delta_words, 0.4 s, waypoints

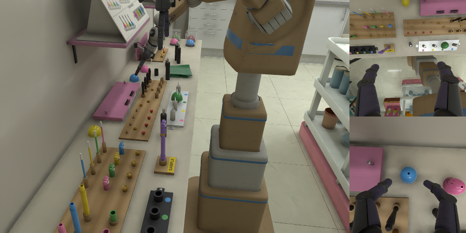R -187 612 1501, -46 88 5, 11 0 99, 71, tips 0 -44 146, 0 44 147. L -29 268 934, 0 100 0, 11 0 99, 126, tips 0 75 146, 0 -74 147. Base. Camera 677, 2 52 85, 100 -3 0

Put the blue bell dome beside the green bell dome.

R left 23 down 44 away 5 tipaway 0 open 1t500500500i500500500 L right 0 tipaway 0 B500500500
